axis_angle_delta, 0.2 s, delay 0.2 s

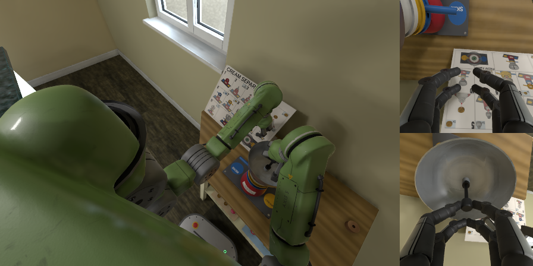R 460 -23 1070, 43 5 -90, -11 99 0, 14, tips 18 -14 146, 18 16 146, -18 5 142, -18 -5 142. L 590 95 989, 24 -5 -97, 20 98 0, 22, tips 19 19 146, 18 -18 146, -18 -18 146, -18 18 146. Base. Camera 88 44 1591, 45 34 -83, 61 -79 0

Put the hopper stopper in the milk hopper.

right position: 0.0 0.0 -1.9; rotation: -0.70 0.72 0.04 0.2; gripper: 0.0; thumb: 0.0 3.1 -1.8; index: 0.1 -4.4 -2.9; middle: 0.0 -3.0 -2.1; ring: 0.0 3.1 -2.1
left position: 0.1 0.0 0.0; gripper: 2.1; thumb: 0.0 0.0 0.0; index: 0.0 0.0 0.0; middle: 0.0 0.0 0.0; ring: 0.0 -0.1 0.0
